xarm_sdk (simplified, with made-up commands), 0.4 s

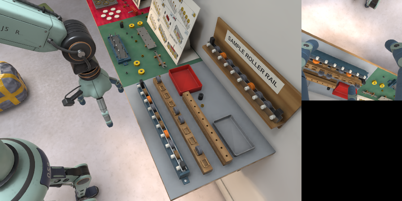R 347 19 231, 2 0 -100, 5 100 1, 134, tips 0 -75 147, 65 38 147, -65 38 147. Base. Camera 363 -402 778, 19 55 -81, 92 -39 -5
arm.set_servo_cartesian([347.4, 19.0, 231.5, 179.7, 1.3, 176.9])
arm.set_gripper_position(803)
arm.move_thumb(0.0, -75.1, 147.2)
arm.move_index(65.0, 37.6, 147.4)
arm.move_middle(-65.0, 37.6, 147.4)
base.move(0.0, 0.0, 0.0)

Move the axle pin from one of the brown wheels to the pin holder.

arm.set_servo_cartesian([356.5, 6.0, 220.2, 177.0, 6.3, 162.4])
arm.set_gripper_position(626)
arm.move_thumb(0.0, -63.2, 146.6)
arm.move_index(49.5, 28.8, 146.8)
arm.move_middle(-49.5, 28.8, 146.8)
base.move(0.0, 0.1, 0.0)
